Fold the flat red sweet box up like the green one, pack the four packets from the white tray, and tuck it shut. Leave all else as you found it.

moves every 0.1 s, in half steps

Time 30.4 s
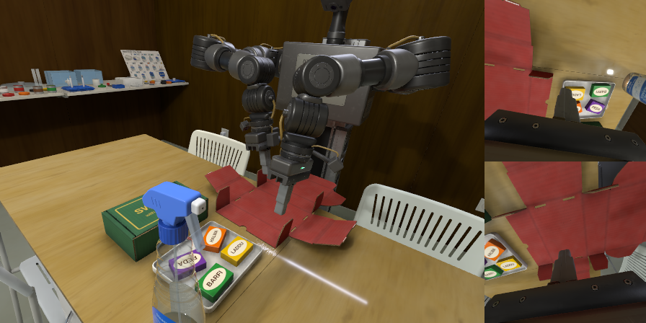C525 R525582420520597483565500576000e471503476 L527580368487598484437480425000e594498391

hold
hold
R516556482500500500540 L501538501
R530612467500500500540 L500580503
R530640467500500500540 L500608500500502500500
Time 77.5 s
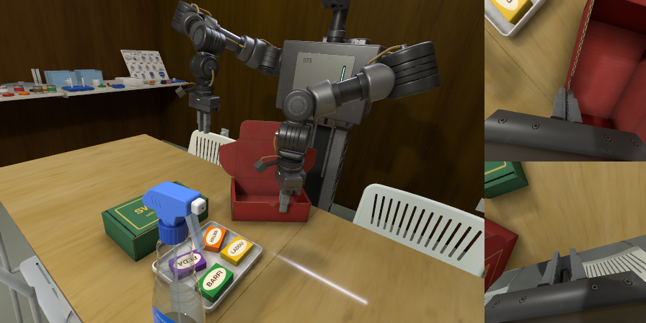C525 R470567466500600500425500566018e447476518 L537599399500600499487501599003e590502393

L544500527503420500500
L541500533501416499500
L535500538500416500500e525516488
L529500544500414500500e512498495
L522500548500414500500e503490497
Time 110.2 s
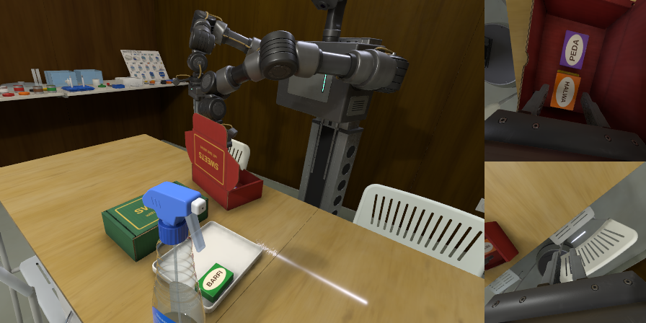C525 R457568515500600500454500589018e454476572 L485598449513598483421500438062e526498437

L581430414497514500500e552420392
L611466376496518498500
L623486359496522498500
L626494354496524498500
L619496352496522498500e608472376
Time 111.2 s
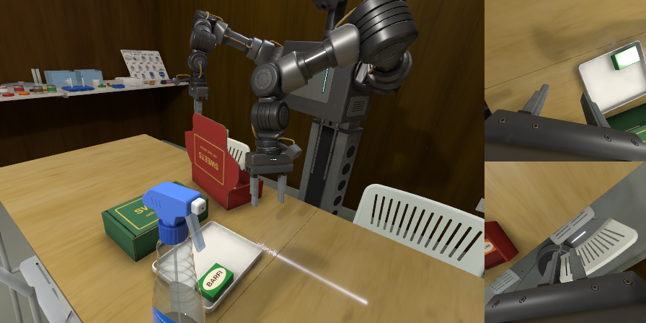C525 R457567515500600500454500589018e454477572 L522585384506597475406497466062e566484386

L408510356482578501500e505570479
L395512374480588499500e493572490
L391516385479590501500e483566499
L401544398480584502500e474570507
Re500500500 L411570416483574502500e468590516
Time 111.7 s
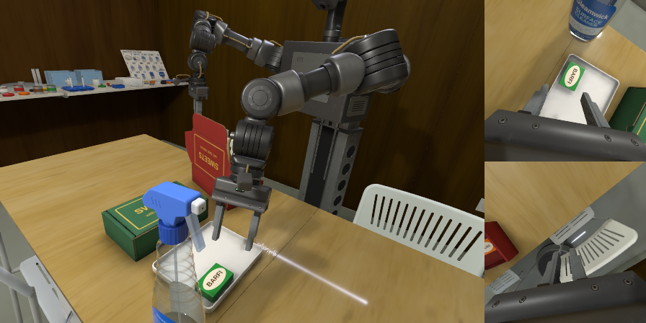C525 R457567515500600500454500589018e454477572 L501588351486592464405498531062e564501384

L440560447487548501500e474576516
L470530479
hold
L497500506
hold
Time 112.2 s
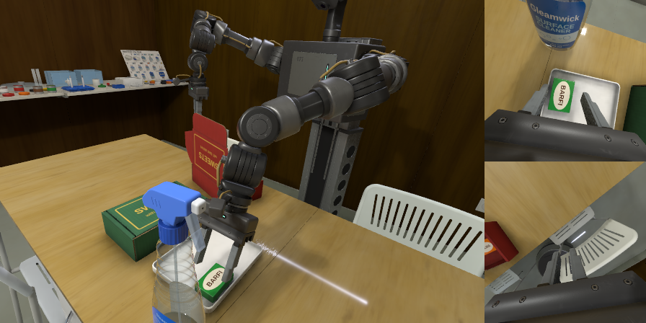C525 R457567515500600500454500589018e454476572 L491598341476590463417501556062e561510386

R500500500 L496502501
hold
L500500500
L503502500
L507510496501496501500
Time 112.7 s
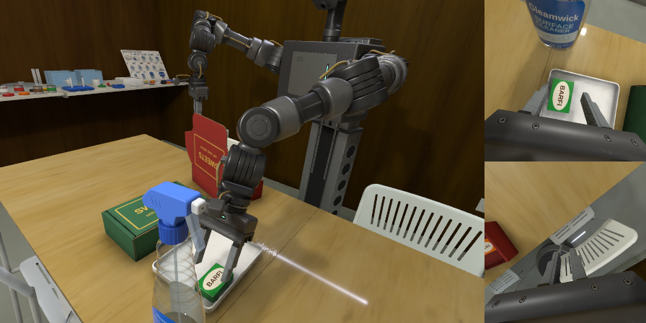C525 R457567515500600500454500589018e454476572 L491598341476590463417500556062e561511386

L509522495
L506532495500496500500
L501532499
L499518501
R500500500
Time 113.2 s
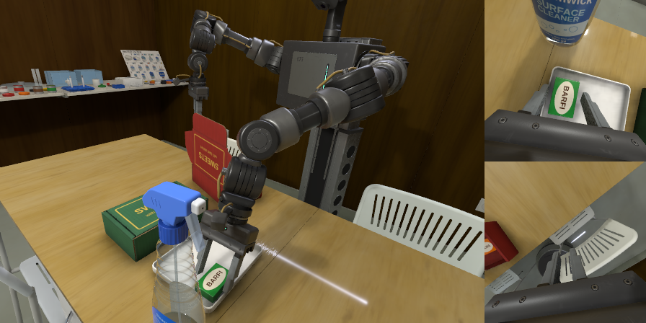C525 R457568515500600500454500589018e454476572 L492604340477590463416500554062e560515386

hold
hold
L500500500500500500484
hold
hold
hold
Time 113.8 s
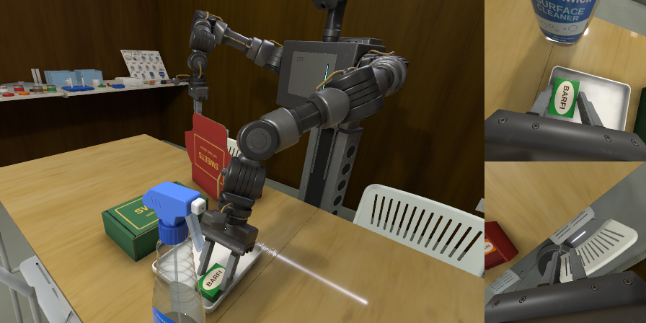C525 R457568515500600500454500589018e454476572 L492604341477590463416500554048e560515387

L501494501500500500497
L507456505500496500500
L517412512500486500496
L547404539500462500508
L579426568500434500500
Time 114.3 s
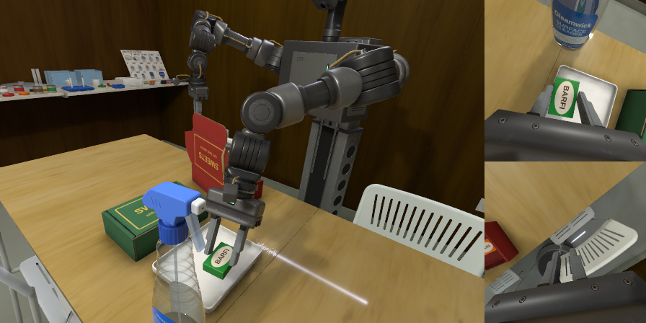C525 R457568515500600500454500589018e454476572 L498590345482590460408500540047e564506383

L600454587500418500500e513456493
L605468593501412499500e494452508
L605478599501410499500e475442523
L603480609501408499500e466434534
L584484635500418497500e447428555
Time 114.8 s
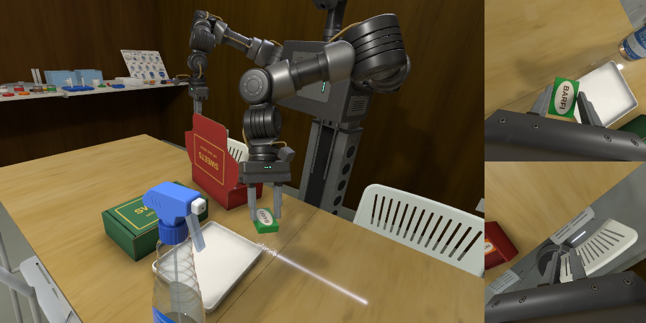C525 R457568515500600500454500589018e454476572 L521583370512590458405498469047e564493385

L559488661502430496500e428426578
L517494678502448496500e407436605
L476498677500462497500e399456623
L433502666e396488635
L401506649501490499500e402514639
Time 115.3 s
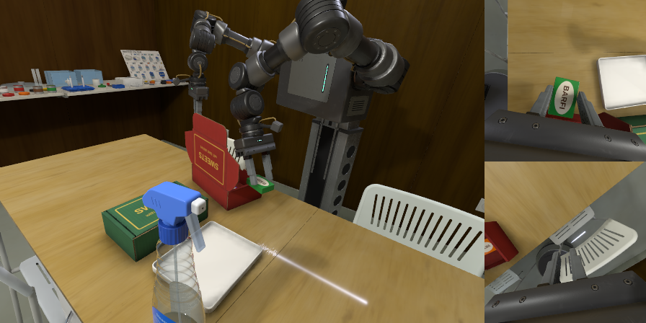C525 R457567515500600500454500589018e454476572 L520582406526590464420499440047e543480410

L386518636e411540639
L390530620e425552637
L427562581
L466588540
L493580507
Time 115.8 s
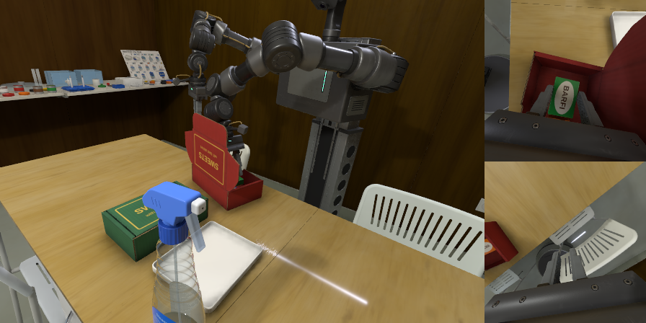C525 R457568515500600500454500589018e454476572 L499595431528590465421500438047e526494437

L499552499
L502520496
hold
L501500501
hold
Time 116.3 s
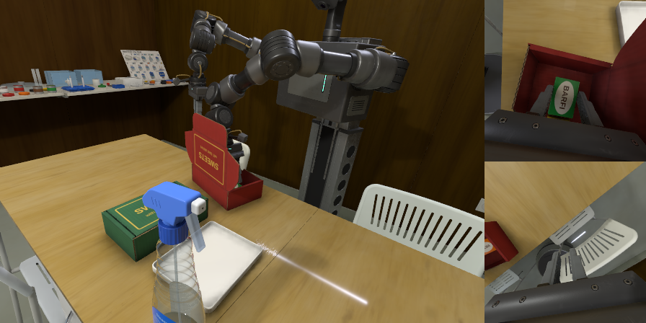C525 R457568515500600500454500589018e454476572 L499600431527590465421500438047e526500437

L500500500
R500500500500500500540 L501500499500500500533
R500500500500500500540
R500500500500500500540
R501498499500500500540
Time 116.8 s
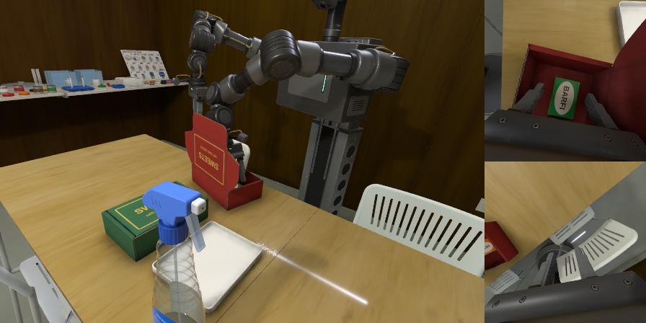C525 R457568515500600500454500589044e454476572 L499600430527590466421500438080e526500437

R501498499500500500540
R500498500500500500529
hold
hold
L501486499511506506500
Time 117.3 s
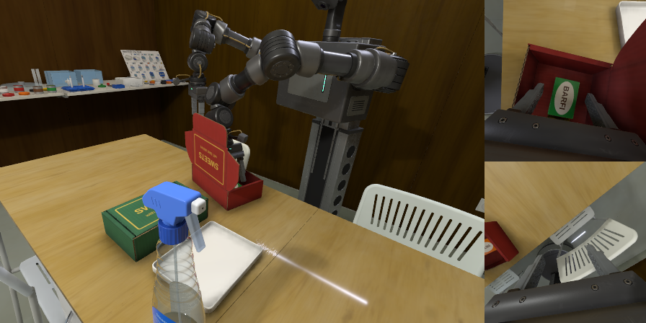C525 R457567515500600500454500589080e454476572 L499600430527590466421500438080e526500437

L503454497536518521500
R503500497500498500500 L506422497557530535500
R505494476500478500500 L516406494558554531500
R506488451500452500500 L526408487545582519500
R504486436500434500500 L532420479525602509500
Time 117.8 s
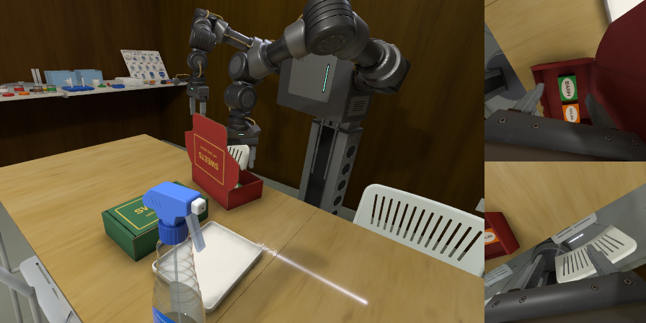C525 R458566509500600500437500578080e455476568 L503581428501600497402500479080e545481406

R503488432500430500500 L532430473511612503500
R503488432500430500500 L531442469503614500500
R504486431500428500500e517480433 L527446464501614499500e543454485
R504486431500428500500e521480431 L523452457499614499500e540466482
R503486429499428499500e524480432 L516458455499614499500e538480479
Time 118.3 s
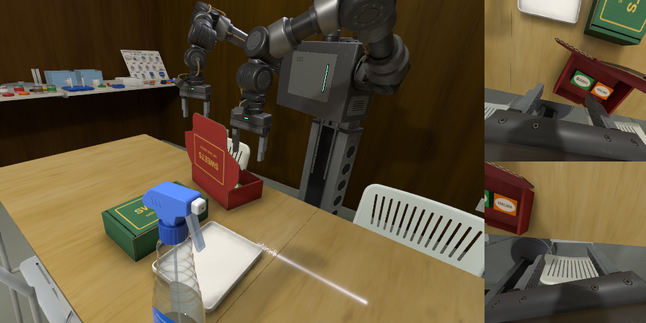C525 R458563494500600501406500534080e458472551 L509568421499600500420500560080e559468399

R503486429499428499500 L509462454500614500500e533482483
R503486432500430500500 L503466453501612499500e528490483
R504484431500430500500 L498470453500614500500e520490489
R504486431500428500500 L492472453500614500500e512498492
R503486427499428499500 L479478457500614500500e499500501
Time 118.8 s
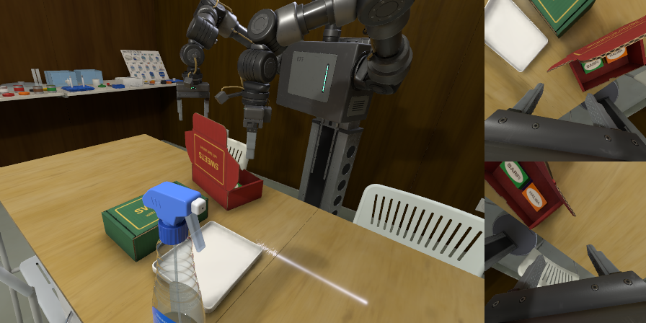C525 R459560475501600501405501469080e466468534 L509560408500600500512500599080e565465395

R500488424499430499500 L468484462500614500500e484510506
R492502418499446499500 L457504469501610499500e470518514
R484522414500464500500 L454522474501602499500e460532515
R484526436 L467526482500570500500e467528511
R491516470499494501500 L483516491500532500500e484516504
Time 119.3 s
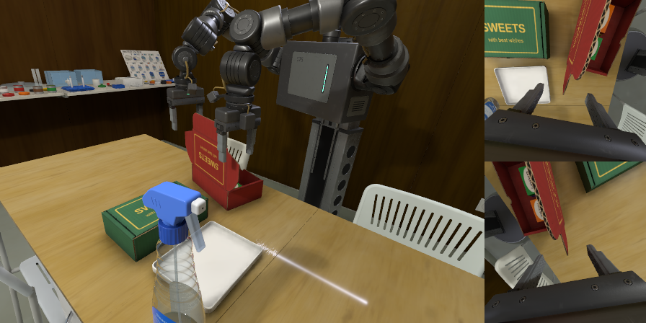C525 R457562458502600502421502439080e476472515 L500562402501600501577498564080e559470398

hold
hold
hold
hold
hold
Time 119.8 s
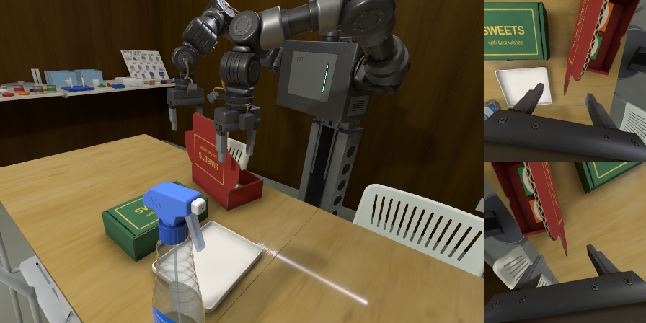C525 R457562457501600501421501438080e476472515 L500562402501600501579498562080e558471398

hold
L500500500
hold
hold
hold
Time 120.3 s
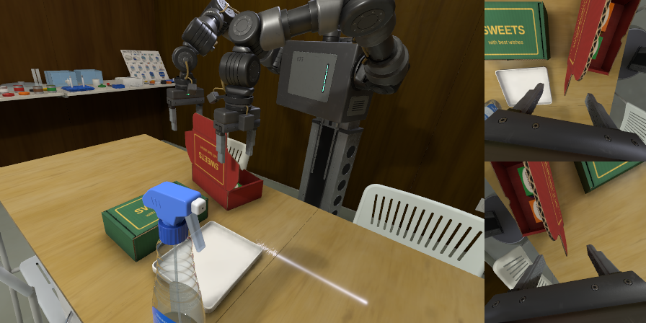C525 R457562457501600501421501439080e476472515 L500562402501600501579498562080e558471398

R500526500501500499460 L501524501500500500460
R501546501501500499460 L503544503500502500460
R500544503501500499460 L501542501500502500460
R499520501500502500460 L499518499500500500460
R500502500500502500460 L501502499500500500460
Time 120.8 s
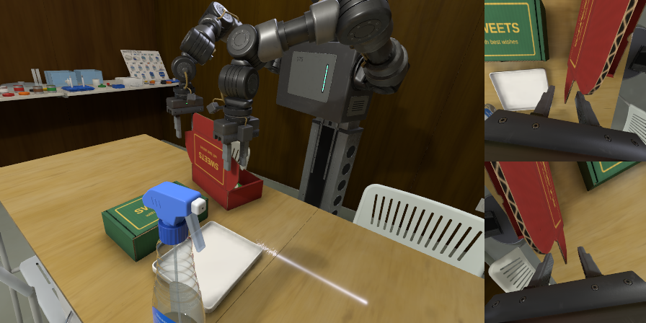C525 R457569457502600502421502439041e474477514 L500569401501600501579498561033e557475396

R501496501499500501460 L504498502500500500460
R501498501500500500460
R501500501500502500500 L500500500500496500500
R506502503501518501500 L504502504500482500500
R514502509500538503500 L509502510499462501500
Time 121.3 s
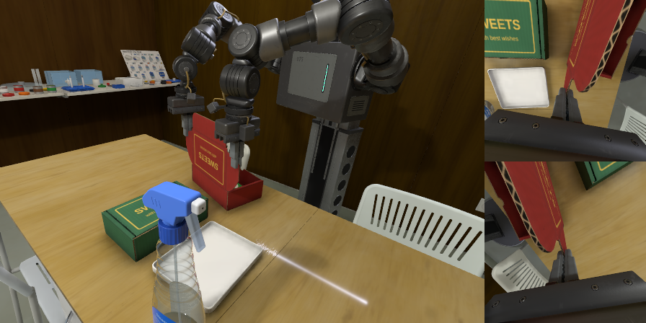C525 R458569458501600501417502445001e474476514 L501569402501600501574498567002e557475396

R522502512498560504500 L516502520497440503500
R529502511498574504500 L519502526497424503500
R535504508497586503500 L517504530498412504500
R537504504497592503500 L513504534498408504500
R538504500496594501500 L508504539501406504500
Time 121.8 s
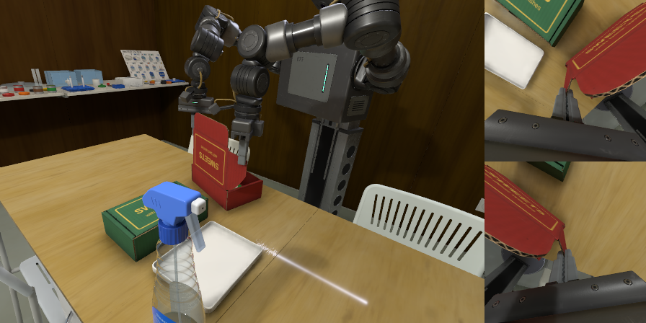C525 R464569460498600499400498501001e469479520 L505569408498600498524502597002e561478392

R538504494496594501500 L506504538501406504500e494512500
R536504489494596500500e505508490 L498504540501404504500e488510505
R535504484494594500500e511502485 L494504538503406506500e484510509
R529504481494588500500e511504482 L490504534503412506500e484498515
R525506483493578501500e511498485 L490506531501420507500e484494515
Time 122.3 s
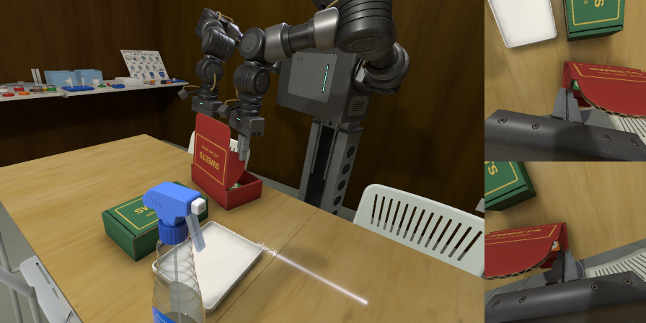C525 R473569457494600496435499576001e469481518 L504569417495600496443500582002e559480393

R526514495484550512500e501494501 L503514527491450519500
R528524512475522529500e491498514 L520524525480478532500
R533534524469504540500e491504511 L532534525472496540500
R532538525469500543500 L533538524469500540500
R527540524470500541500 L529540522469500540500e444516546
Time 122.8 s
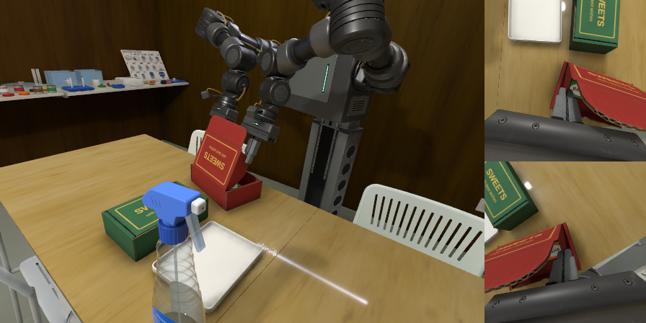C525 R480576461466591474447504585001e469481518 L509576423467591474431496572002e556481395

R523540519470500538500 L525540518470500538500e417506584
R521540516472500537500e566520415 L521540516472500537500e392504630
R518536513476500533500e587520400 L515532513479502527500e404510632
R511522509486500521500 L508516509491500514500
R504512502494500508500 L504506502497500503500
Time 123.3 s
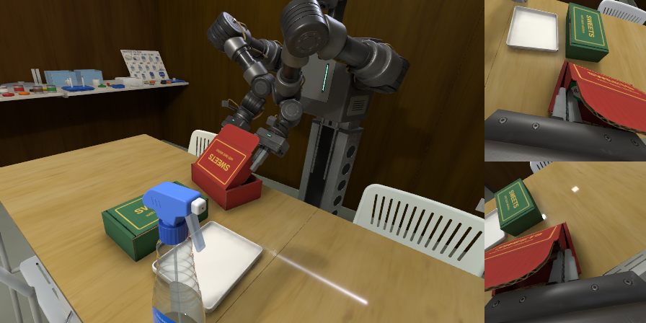C525 R484583464446573458445507583001e483485501 L512582426446573459433492574002e536483420

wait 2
R499504499
hold
L500500503
L501498504
hold
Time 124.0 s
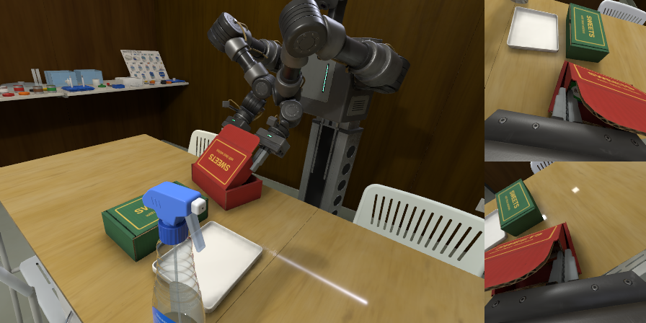C525 R484583464445572458445507583001e484486500 L512582426446573458433493574002e535483421

hold
hold
L503500503503500497522
hold
hold
hold
